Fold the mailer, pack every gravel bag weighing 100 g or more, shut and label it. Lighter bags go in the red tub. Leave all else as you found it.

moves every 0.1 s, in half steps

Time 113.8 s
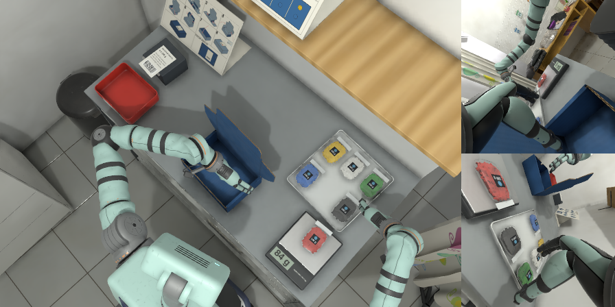C571 R599850317529591531427500569077t512494605i518584605m503585605e576829226 L498847340533594506426522563078t512506605i518415606m503415605e395823370

L584496426514502503500
L584496426514502503500
L586496426516502501500
L584496426516504501500
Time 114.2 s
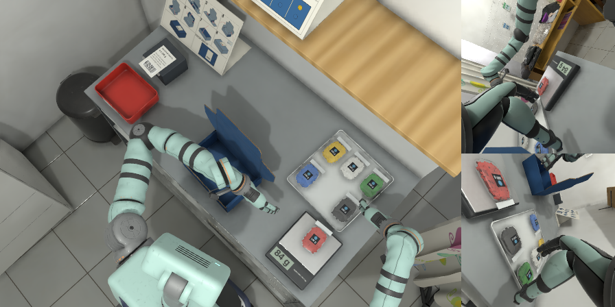C571 R599850317529591531427500569077t512494605i518584605m503585605e576829226 L514847327530594515426513566078t512506605i518415606m503415605e424824372

L584496426514504503500
L583498428514502503500e627498462
L585502430512502501500
L588510435508502500500
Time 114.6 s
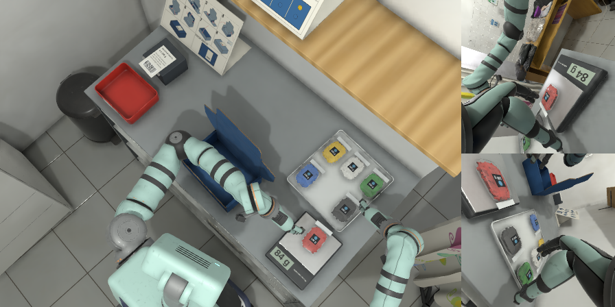C571 R599850317529591531427500569077t512494605i518584605m503585605e576829226 L536848310528593524428504569078t512506605i518415606m503415605e451822365

L588520441506500499500
L589526448
L583528457
L549518474
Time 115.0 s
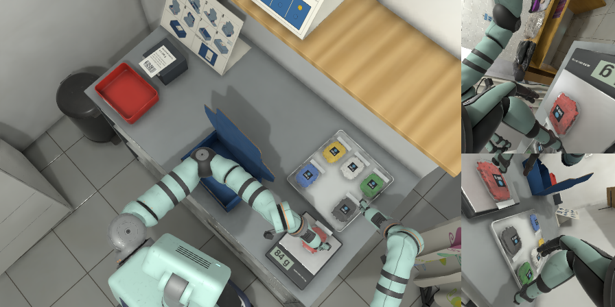C571 R600850317529591531427500569077t512494605i518584605m503585605e576829226 L554854300527593525427502569078t512506605i518415606m503415605e469824352

hold
L498496498
hold
hold
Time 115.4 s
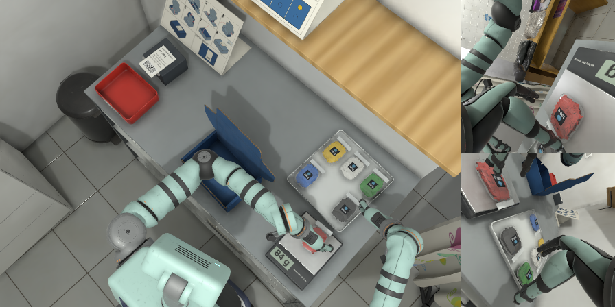C571 R599850317529591531427500569077t512494605i518584605m503585605e576829226 L555854299528593526427503569078t512506605i518415606m503415605e471825350

hold
hold
R496496501
hold
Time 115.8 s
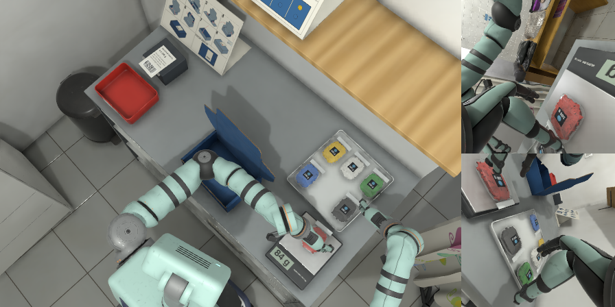C571 R599850317529591531427500569077t512494605i518584605m503585605e576829226 L555854299528593526427503569078t512506605i518415606m503415605e471825350

hold
hold
L490524498
L486550499
L490554500
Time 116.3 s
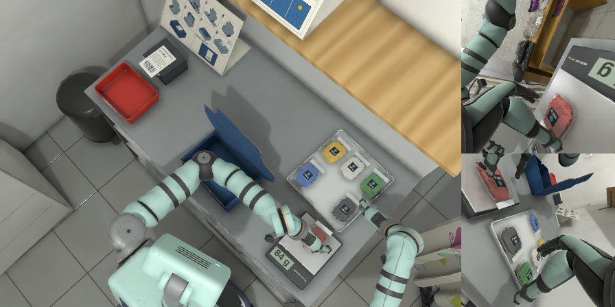C571 R599850317529591531427500569077t512494605i518584605m503585605e576829226 L554860299528593526427503569078t512506605i518415606m503415605e469829350

L494546499
L496524499
hold
L496498499
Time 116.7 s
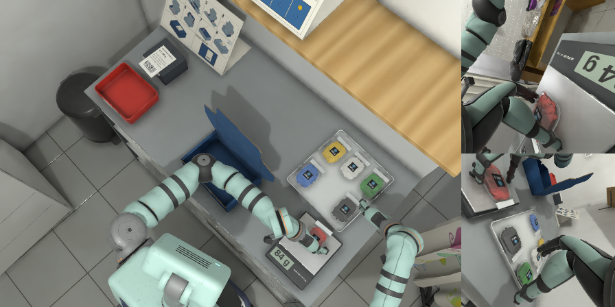C571 R599850317529591531427500569077t512494605i518584605m503585605e576829226 L554866299528593526427503569078t512506605i518415606m503415605e468833350

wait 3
L498496502
hold
L496496501
hold
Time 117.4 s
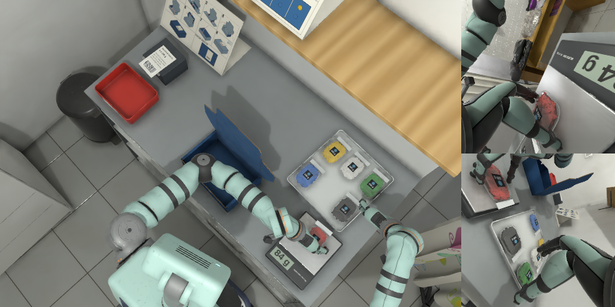C571 R599850317529591531427500569077t512494605i518584605m503585605e576829226 L553866299528593526427503569078t512506605i518415606m503415605e468833350

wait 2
Lt500496500i500503500m500505500
hold
Lt500496500i500503500m500505500
Lt500497499i500503499m500505500
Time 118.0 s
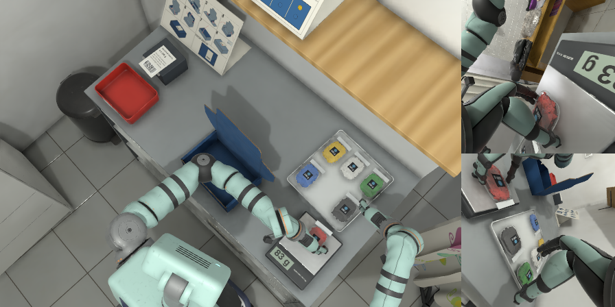C571 R599850317529591531427500569077t512494605i518584605m503585605e576829226 L553866299528593526427503569071t513502605i518418606m503420605e468833350

Lt500496500i500503500m500505500
Lt500496500i500504500m500505500
Lt500495500i500505500m500505500
Lt500498500i500504500m500501500
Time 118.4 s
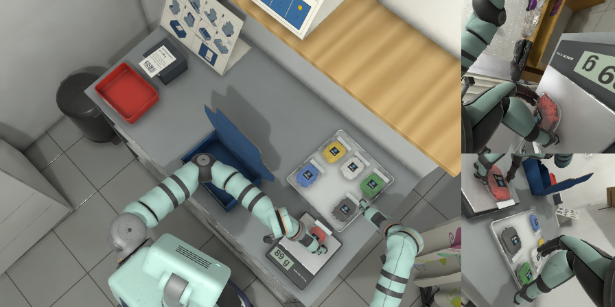C571 R599850317529591531427500569077t512494605i518584605m503585605e576829226 L553866299528593526427503569063t513499604i518422606m503424605e468833350

Lt500497500i500501500m500501500
Lt500489501i500504501m500503500
Lt501481500i500509501m500506500
Lt501479499i500512500m500507499
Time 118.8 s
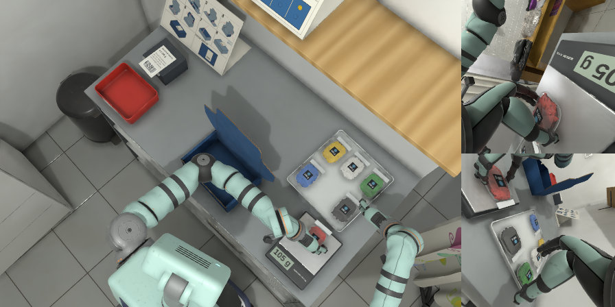C571 R599850317529591531427500569077t512494605i518584605m503585605e576829226 L553866299528593526427503569061t513497605i518423606m503424605e468833350

Lm500508499
Li499512500
hold
hold
